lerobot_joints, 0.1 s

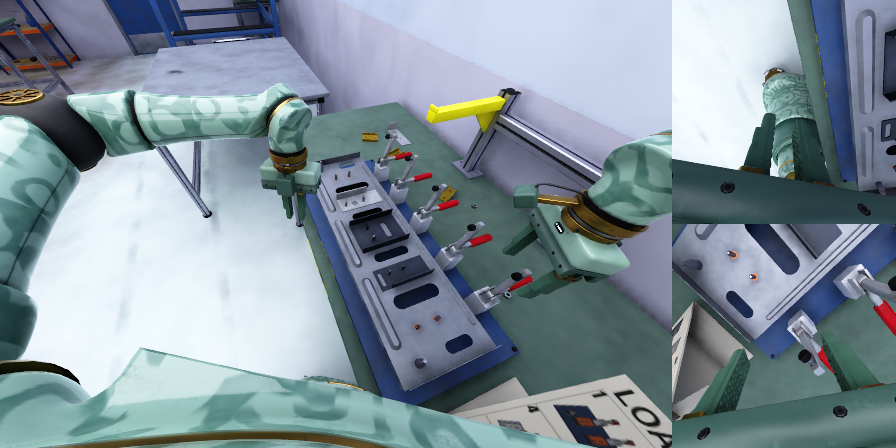R joints 67 64 -55 129 -134 126 -73, 358 -265 243, -4 9 -99, 100 -1 -4, 72. L joints 96 36 -97 99 -115 107 28, 445 161 203, -18 -1 -98, 0 -100 1, 18. Torso joints 362. Base. Head 10 52. Camera 132 13 592, 61 11 -79, 17 -98 0
{"right_j1.pos": 66.8, "right_j2.pos": 64.3, "right_j3.pos": -54.7, "right_j4.pos": 128.7, "right_j5.pos": -133.7, "right_j6.pos": 125.9, "right_j7.pos": -72.7, "right_grip.pos": 65, "left_j1.pos": 96.4, "left_j2.pos": 36.4, "left_j3.pos": -96.9, "left_j4.pos": 99.1, "left_j5.pos": -115.1, "left_j6.pos": 106.6, "left_j7.pos": 28.4, "left_grip.pos": 17, "t1.pos": 362.0, "forward.pos": 0.0, "left.pos": 0.0, "turn_left.pos": 0.0, "pan.pos": 10.0, "tilt.pos": 52.0}

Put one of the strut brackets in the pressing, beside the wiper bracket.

{"right_j1.pos": 59.9, "right_j2.pos": 75.9, "right_j3.pos": -47.5, "right_j4.pos": 133.6, "right_j5.pos": -128.2, "right_j6.pos": 122.0, "right_j7.pos": -59.6, "right_grip.pos": 65, "left_j1.pos": 96.5, "left_j2.pos": 36.4, "left_j3.pos": -96.9, "left_j4.pos": 99.2, "left_j5.pos": -115.2, "left_j6.pos": 106.6, "left_j7.pos": 28.5, "left_grip.pos": 17, "t1.pos": 362.1, "forward.pos": 0.0, "left.pos": -0.1, "turn_left.pos": 0.0, "pan.pos": 10.0, "tilt.pos": 51.9}
